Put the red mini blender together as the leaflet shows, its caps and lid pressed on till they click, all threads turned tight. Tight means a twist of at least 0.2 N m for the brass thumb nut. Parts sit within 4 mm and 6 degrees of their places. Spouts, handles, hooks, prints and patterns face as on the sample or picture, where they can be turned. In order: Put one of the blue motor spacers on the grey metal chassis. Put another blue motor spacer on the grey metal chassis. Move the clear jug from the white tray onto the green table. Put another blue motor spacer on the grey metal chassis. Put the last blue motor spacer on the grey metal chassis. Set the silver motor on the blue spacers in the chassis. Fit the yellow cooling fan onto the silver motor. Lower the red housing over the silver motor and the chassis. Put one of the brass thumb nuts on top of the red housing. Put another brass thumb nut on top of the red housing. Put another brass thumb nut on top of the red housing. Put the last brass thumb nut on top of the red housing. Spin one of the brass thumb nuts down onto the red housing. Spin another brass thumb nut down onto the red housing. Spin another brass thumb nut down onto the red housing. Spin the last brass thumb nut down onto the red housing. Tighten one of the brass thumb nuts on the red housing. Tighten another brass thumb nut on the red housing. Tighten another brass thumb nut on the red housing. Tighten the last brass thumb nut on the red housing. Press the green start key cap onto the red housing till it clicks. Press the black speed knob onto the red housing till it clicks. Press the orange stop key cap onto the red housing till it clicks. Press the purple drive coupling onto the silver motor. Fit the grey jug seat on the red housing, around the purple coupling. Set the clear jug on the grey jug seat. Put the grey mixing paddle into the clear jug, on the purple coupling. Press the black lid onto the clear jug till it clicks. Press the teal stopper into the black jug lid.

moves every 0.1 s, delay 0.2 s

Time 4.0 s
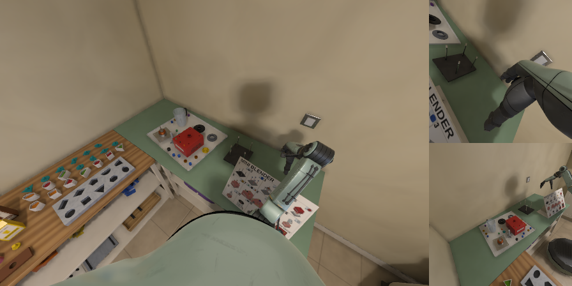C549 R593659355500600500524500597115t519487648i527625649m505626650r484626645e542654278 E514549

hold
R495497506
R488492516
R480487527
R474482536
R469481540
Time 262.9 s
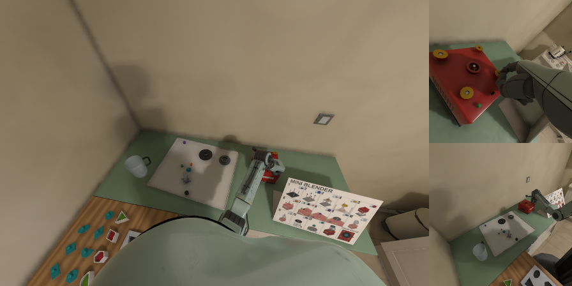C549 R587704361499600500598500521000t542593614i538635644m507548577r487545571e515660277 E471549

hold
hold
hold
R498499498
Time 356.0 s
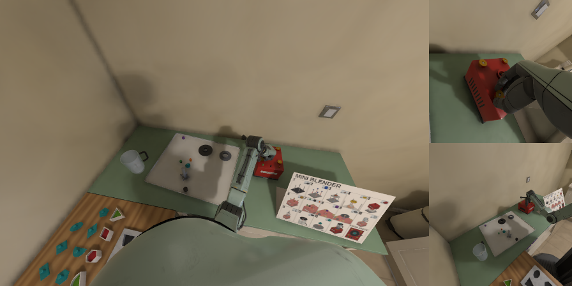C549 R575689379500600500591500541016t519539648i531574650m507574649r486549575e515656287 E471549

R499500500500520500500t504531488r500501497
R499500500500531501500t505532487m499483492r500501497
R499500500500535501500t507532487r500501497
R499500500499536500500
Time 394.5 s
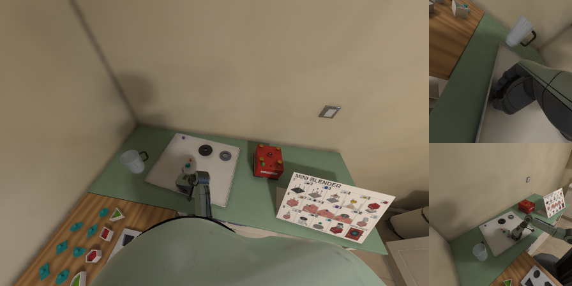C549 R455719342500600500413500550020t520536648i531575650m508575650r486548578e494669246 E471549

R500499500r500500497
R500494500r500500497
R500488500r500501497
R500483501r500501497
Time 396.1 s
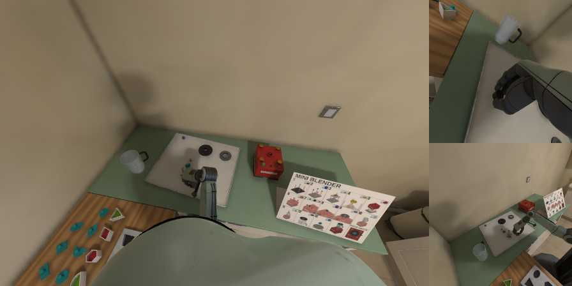C549 R468707344499600500420500560019t519537648i531575650m508575650r486552568e495669247 E471549

R552485510500514499500
R551484510500514499500
R551485509500514499500
R552485510500514499500
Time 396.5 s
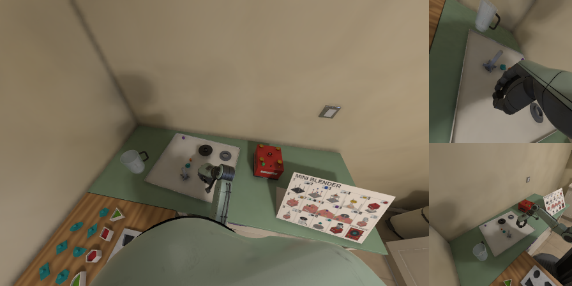C549 R491701349499600500434499575019t519537648i531575650m508575650r486552568e496668248 E471549

R552484510499514499500
R552484510499514499500
R551485510500514499500
R551485510500513499500
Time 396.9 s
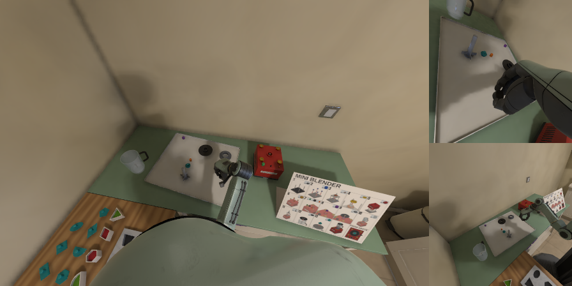C549 R513694353499600500452500587019t519537648i531575650m508575650r486552568e500668255 E471549

R551484510500513499500
R552484510500514499500
R551485510500514499500
R551484510500514499500
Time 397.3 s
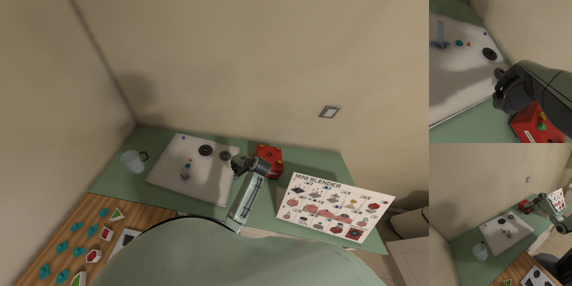C549 R536687357499600500470500596019t519537648i531575650m508575650r486552568e507666263 E471549

R551484509500514499500
R551485509500514499500
R551485510500513499500
R551485510500513499500
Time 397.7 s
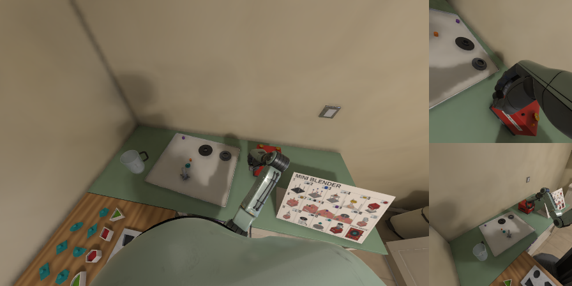C549 R559680361499600500492500600019t519537648i531575650m508575650r486552568e517662271 E471549

R550487510501514499500
R546492509501513499500
R531505505500509499500
R514517502500504499500
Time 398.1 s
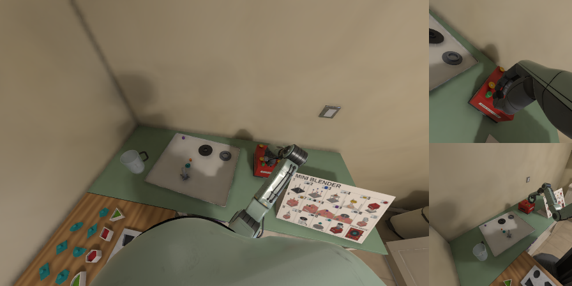C549 R581674366499600500512500599019t519537648i531575650m508575650r486552568e529656278 E471549

R504514501
R500505501
hold
hold
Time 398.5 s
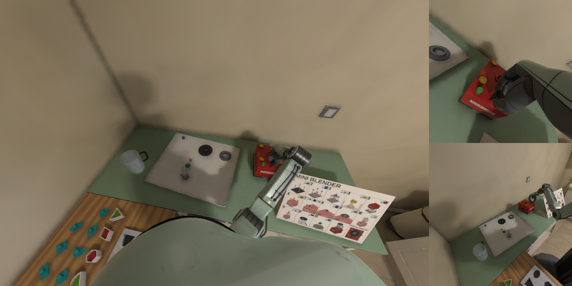C549 R588679367500600500518500598019t519537648i531575650m508575650r486552568e532654279 E471549

R499506500
R499512500
R499514500501501500500
R499512500
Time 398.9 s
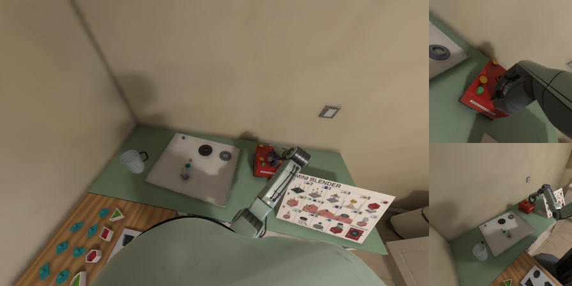C549 R587681367500600500518500598019t519537648i531575650m508575650r486552568e531654279 E471549

R500509500500500500500
R500507500
R500504500
hold
